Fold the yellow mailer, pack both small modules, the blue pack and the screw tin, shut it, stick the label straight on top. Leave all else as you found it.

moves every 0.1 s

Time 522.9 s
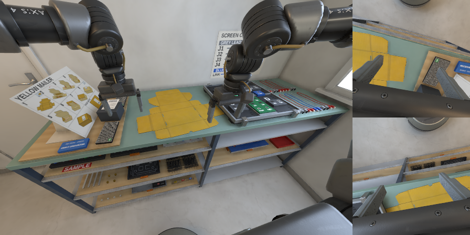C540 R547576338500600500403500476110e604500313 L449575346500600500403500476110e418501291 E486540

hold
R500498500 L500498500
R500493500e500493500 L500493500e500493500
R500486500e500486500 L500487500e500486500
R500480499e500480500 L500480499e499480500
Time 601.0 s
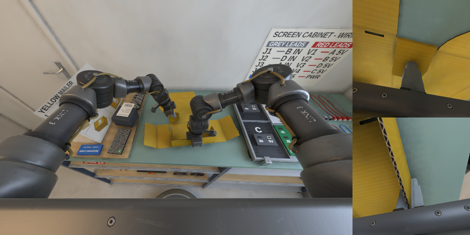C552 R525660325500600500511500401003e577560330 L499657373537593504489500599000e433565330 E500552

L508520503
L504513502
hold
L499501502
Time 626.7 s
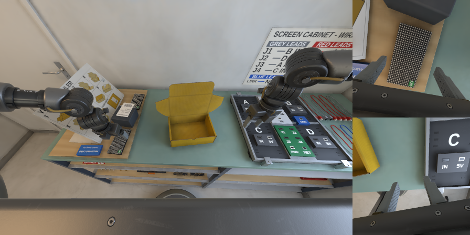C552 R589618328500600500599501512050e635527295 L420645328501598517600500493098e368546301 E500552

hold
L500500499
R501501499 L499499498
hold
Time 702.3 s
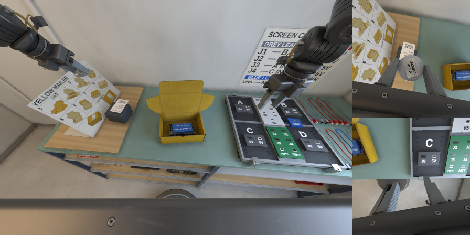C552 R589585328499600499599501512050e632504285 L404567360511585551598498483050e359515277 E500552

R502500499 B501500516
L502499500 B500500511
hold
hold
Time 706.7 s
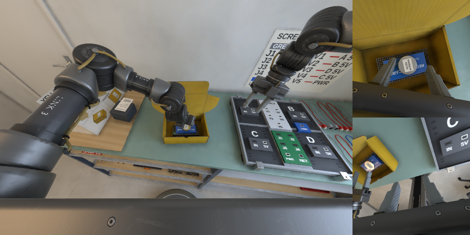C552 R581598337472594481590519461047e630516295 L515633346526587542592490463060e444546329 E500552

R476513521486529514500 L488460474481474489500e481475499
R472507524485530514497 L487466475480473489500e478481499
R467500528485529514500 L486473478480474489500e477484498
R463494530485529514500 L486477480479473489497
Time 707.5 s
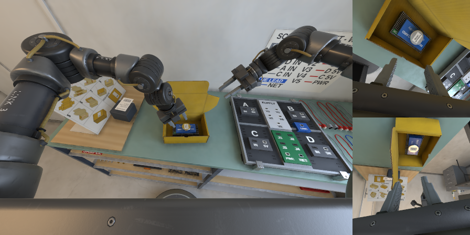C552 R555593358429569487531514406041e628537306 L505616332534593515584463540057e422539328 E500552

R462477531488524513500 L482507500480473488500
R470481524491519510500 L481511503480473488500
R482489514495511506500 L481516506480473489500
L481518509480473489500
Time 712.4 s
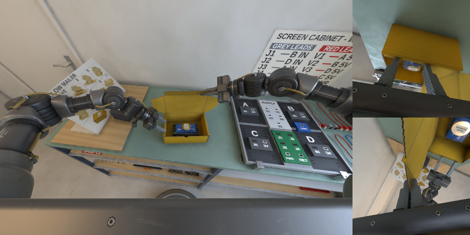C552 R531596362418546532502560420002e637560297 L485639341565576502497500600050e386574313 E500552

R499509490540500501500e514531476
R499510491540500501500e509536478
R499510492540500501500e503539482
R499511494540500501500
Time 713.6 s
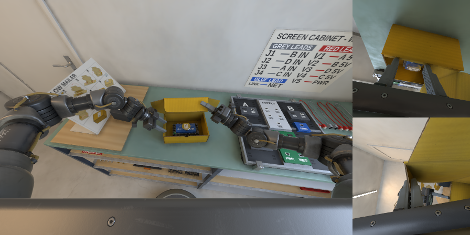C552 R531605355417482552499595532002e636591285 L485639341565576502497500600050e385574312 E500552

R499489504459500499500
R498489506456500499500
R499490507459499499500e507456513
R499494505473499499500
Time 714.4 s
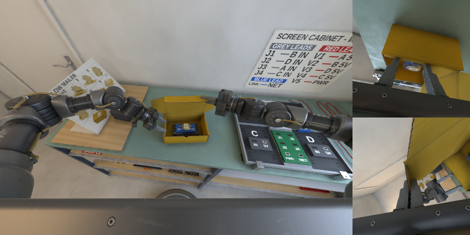C552 R531600358417520553501594466002e641572289 L485639341565576502497500600050e386574313 E500552

R502493510482499500536 L480469508500501502505
R520487500482499500500 L464463516500502503500
R540483487486499499531 L451474521499502504509e480468492
R554491493484500495500 L447479527499503505500
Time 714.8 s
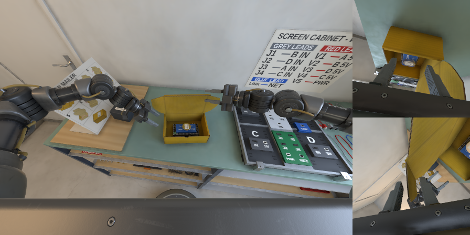C552 R539596357417531547502584446042e646564285 L473629346562578500499500600059e380564309 E500552

R556504510478500491508 L452479533500504505504
R552518529473500487500 L465480544501506505500
R547525539470500485507e480473535 L476482554501507505504
R538528540469500484500e466472549 L490483557502508505500
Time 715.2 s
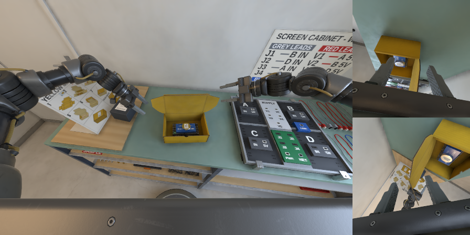C552 R559601365424556532512561422057e645554289 L457621362557582497506500600067e382553314 E500552

R532528537469501484507e451471557 L499483552502508505500
R522528531470501483500 L509487537502506504500
R511525527471502482504 L515490524502504503500
R497520521476501484500 L516497511
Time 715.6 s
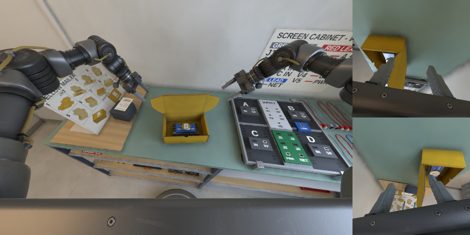C552 R569611377439579504519520404068e621544311 L459615378553585494514498599067e400545323 E500552

R487514517482501487500 L514500505
R483508510 L508501501
R484503504497500496500
R492501499
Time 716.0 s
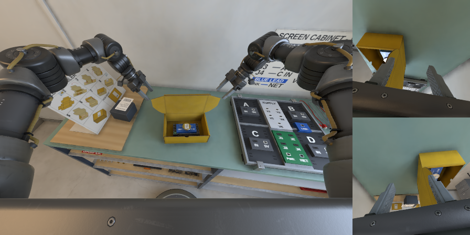C552 R564615382448585491519502402068e601541323 L463615379552585494515498599067e406545324 E500552

hold
hold
hold
hold
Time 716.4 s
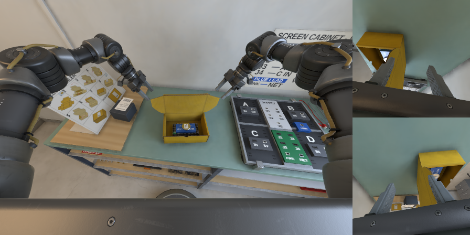C552 R563615382448585491520502402068e599541324 L463615379552585494515498599067e404545324 E500552

hold
hold
R501500498 L501499498
hold
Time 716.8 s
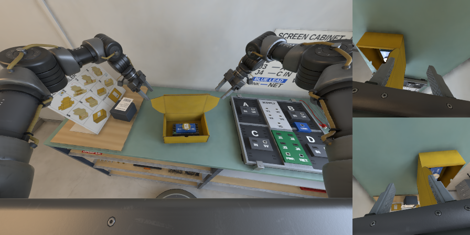C552 R563615382448585491520502402068e599541324 L463615379552585494515498599067e404545324 E500552

hold
R499500500
hold
hold
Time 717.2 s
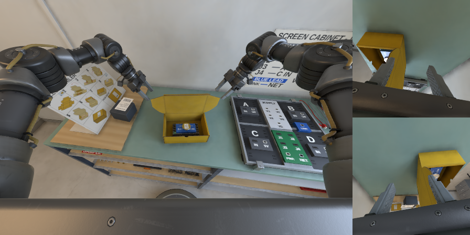C552 R563615382448585491520502402068e600541323 L463615379552585494515498599067e404545324 E500552

R496499495502500501500 L504500495501499500500
R492499491504499501500 L507500490503499500500
R491498490 L509500489
R492498491 L508499490
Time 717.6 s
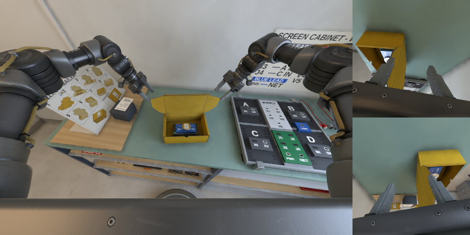C552 R560615379448585494521505402068e606542321 L466615376552585497514495599067e400546323 E500552

R494500486e517499492 L506500486
R496502480 L505502480
R493502475 L508502476500500499500
R489502474500500502500 L512502475
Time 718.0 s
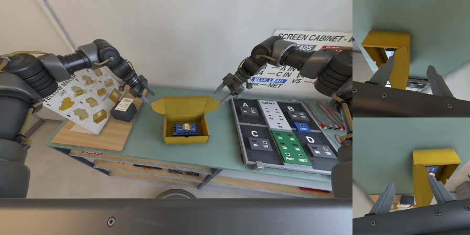C552 R559616372448585494521505402068e614543317 L467616369552585497514495599067e395548321 E500552

R484501476500502502500 L516501477500498498500
R482501480499504503500 L519501481500496498500
R481501485499507503500 L520501486500494497500
R481501490499508503500 L519501491500492497500
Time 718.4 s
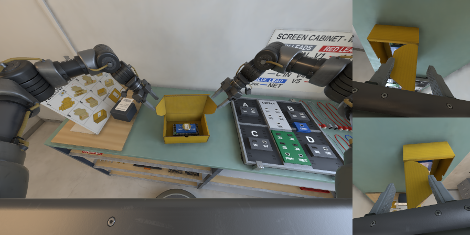C552 R553616364446584496516505401068e621546313 L474616362554584500510494599067e392551319 E500552

R482501496500508502500 L518501497499492497500e501506500
R483501500500508502500 L517501502499492498500e505502503
R485500504500507502500 L516501505500493498500
R487500505500505502500 L513501506501494499500
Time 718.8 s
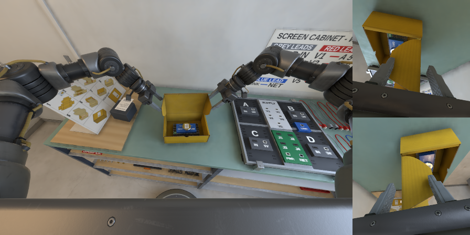C552 R547615363444583501506506400068e622549312 L480615361556583505499495600067e393552320 E500552

R487499505500503502500 L513499506501497498500
R486500503500501502484 L512500504500499498485
R486500500500500506500 L513500501500500494500
R486501499500499510465e504509498 L514501499500500491466
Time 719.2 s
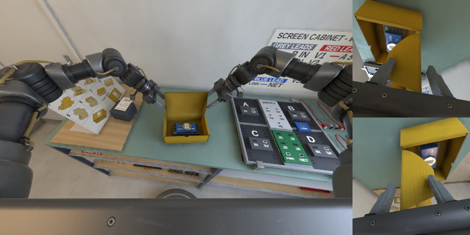C552 R541615365441581503503506400068e620551313 L486615363559581506497495600060e395554321 E500552

R490501499499500509500e504507497 L511501500500500492500
R494500502500500505460e501505501 L507500502501500495468
R497500504 L503500505
R499500506 L501500506500500499500
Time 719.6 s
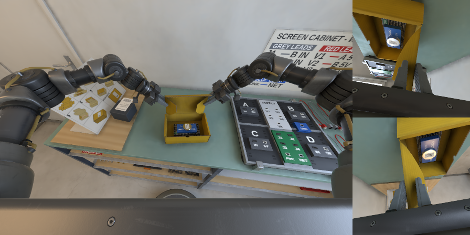C552 R539616365434575502503506400015e621554313 L488616363565576507496494600015e394558320 E500552

R499500504
hold
hold
hold
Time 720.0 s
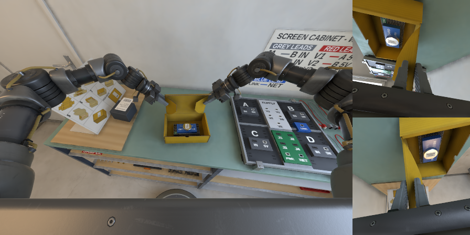C552 R538616366434575502504506400014e620553313 L488616365565576506497495600015e395558320 E500552

R502503498503501500500 L503503499504500500500
R504506495507501500500 L505505496508501500500
R504509490512501500500 L505508492512501500500
R503509487515501501503 L504509488515500500503
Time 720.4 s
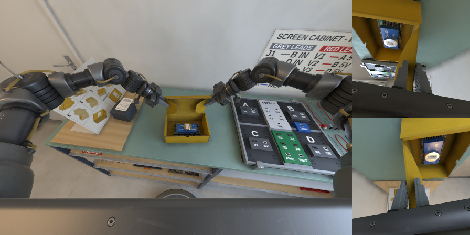C552 R540618364434575511503517401015e624556310 L490618363565574514498483599015e393560319 E500552

R502510484514501501500 L502510485514500500500
R501511482510501500509 L501511482511500500509
R500514481507500500500 L501514481508500500500
R500515481506500500506 L501516480506500500506
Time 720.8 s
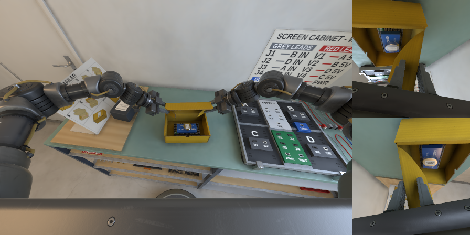C552 R540622357434572521502530405030e632560303 L490622356565571525498469595031e388565316 E500552

R500517481506500500500 L500518480505500501500
R500517482506500501507 L500518482505500501507
R501519483505500501500 L501520483505500501500
R501521485505500500510 L501522485504500500510
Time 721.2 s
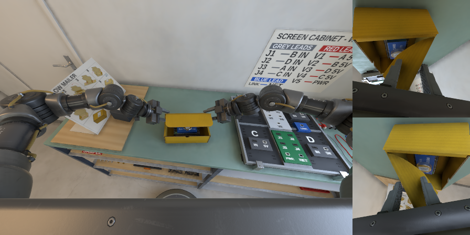C552 R540629350434570527502538407045e636566298 L490629349565570531498462592046e385571313 E500552

R500523489505500500500 L501523488504500500500
R500522492504500500500 L500523492504500500500
R500516496502500500500 L500516496503500500500
Re500501500 L500508499
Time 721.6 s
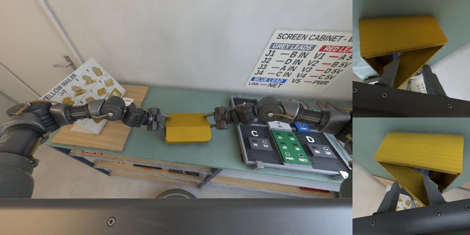C552 R540635347434568531502543410049e638572295 L490635346565568535498456590049e384579310 E500552

R500502501500500500500 L500503501
hold
hold
R508499501 L491501501e494495497
R518498503499500500508 L481497501498500501509e485490493
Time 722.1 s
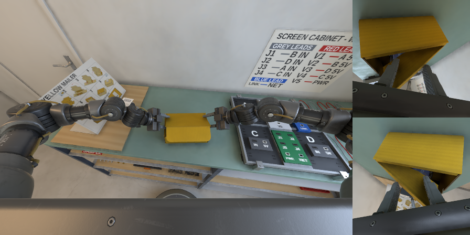C552 R541635347434568531502543410049e638571294 L490635346565568535498456590049e383579309 E500552

R531495510497500499500 L468486502494501502500e480475493
R536491520495500498511 L464471504489502503515
R525488536491500496500 L476453509482503506500
R509490549487499494505 L494442512476504509522
